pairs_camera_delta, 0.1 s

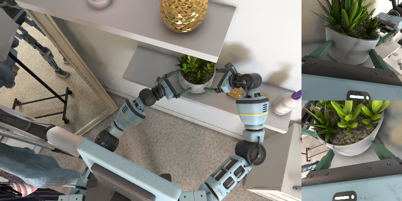R 313 -105 1088, -56 -11 82, 53 -80 26, 110. L 167 -104 1107, 88 -42 22, 48 79 -38, 110. Camera 1075, -11 -37 -92

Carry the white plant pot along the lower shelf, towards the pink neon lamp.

R: position x=-33 y=-8 z=-25 rotation rx=+0.5 ry=-3.1 rz=-3.8 grip=-2 | L: position x=+10 y=-1 z=-34 rotation rx=+0.7 ry=+0.8 rz=+2.2
